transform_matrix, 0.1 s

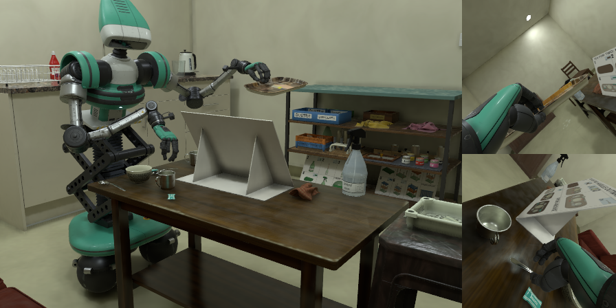R 461 -44 678, 0 -14 -99, 100 1 0, 22, tips 15 29 124, 24 65 125, 7 66 125, -10 40 66, -21 39 60. L 591 449 975, 67 -14 -73, -69 25 -68, 0, tips 17 -41 123, 22 -55 125, 4 -52 125, -11 -50 120, -27 -51 108. Base. Camera 1784 -1238 1092, -62 75 -22, 77 63 0
right matrix: -0.007 1.000 0.000 0.461 0.991 0.007 -0.137 -0.044 -0.137 -0.001 -0.991 0.678; gripper: 0.022; thumb: 0.015 0.029 0.124; index: 0.024 0.065 0.125; middle: 0.007 0.066 0.125; ring: -0.010 0.040 0.066; little: -0.021 0.039 0.060
left matrix: -0.274 -0.686 0.674 0.591 -0.959 0.248 -0.137 0.449 -0.073 -0.684 -0.726 0.975; gripper: 0.000; thumb: 0.017 -0.041 0.123; index: 0.022 -0.055 0.125; middle: 0.004 -0.052 0.125; ring: -0.011 -0.050 0.120; little: -0.027 -0.051 0.108
base: 0.000 0.000 0.000

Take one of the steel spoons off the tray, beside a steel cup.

right matrix: -0.008 1.000 0.000 0.461 0.991 0.008 -0.136 -0.044 -0.136 -0.001 -0.991 0.677; index: 0.024 0.065 0.126; ring: -0.010 0.041 0.066
left matrix: -0.273 -0.683 0.677 0.591 -0.959 0.247 -0.137 0.449 -0.074 -0.687 -0.723 0.975; thumb: 0.015 -0.063 0.113; index: 0.019 -0.032 0.113; middle: 0.004 -0.047 0.123; ring: -0.011 -0.044 0.116
